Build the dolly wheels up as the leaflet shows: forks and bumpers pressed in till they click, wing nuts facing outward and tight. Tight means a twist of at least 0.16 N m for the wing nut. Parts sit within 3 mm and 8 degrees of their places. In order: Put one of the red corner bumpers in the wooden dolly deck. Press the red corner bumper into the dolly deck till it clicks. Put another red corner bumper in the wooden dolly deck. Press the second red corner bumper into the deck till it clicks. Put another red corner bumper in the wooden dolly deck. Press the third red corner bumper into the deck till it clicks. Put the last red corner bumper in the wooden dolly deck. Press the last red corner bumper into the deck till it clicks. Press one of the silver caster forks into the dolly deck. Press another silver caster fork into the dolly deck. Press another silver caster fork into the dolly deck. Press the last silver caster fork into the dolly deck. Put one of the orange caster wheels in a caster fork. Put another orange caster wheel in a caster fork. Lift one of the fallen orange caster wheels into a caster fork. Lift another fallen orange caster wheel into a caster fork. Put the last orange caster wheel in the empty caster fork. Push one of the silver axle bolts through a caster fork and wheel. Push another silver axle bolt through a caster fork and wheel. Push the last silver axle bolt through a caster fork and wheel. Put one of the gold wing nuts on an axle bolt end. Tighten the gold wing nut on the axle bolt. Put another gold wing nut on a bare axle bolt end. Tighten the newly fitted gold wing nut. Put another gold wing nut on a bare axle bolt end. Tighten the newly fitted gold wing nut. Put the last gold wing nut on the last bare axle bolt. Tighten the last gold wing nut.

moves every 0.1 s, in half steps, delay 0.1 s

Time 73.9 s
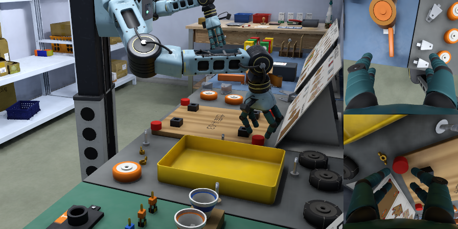C520 R565605507515597517426500567040t518472631i519528631m481528631r481472631e480548499 L554572692529595488476495403112t519566631i519434631m481434631r481566631e470535730

Rt500505500i500494500m500494500r500505500
R498498500t500509497i500486496m500487496r500513496
Rt500503500i500496500m500496500r500504500
Rt500511496i500484494m500485494r500516494
Rt500499501i500502501m500501501r500498501
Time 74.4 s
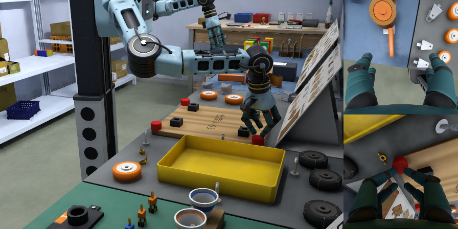C520 R565605507515597517426500567010t518487630i519512630m481513629r481488629e480548499 L554572692529595488476495403112t519566631i519434631m481434631r481566631e470535730

R498500500t500508497i500487495m500488495r500512495
R498506500t500496502i500506503m500506503r500493503
R498514500
R498520500i500508503r500493503
R498524500t500495502i500506502
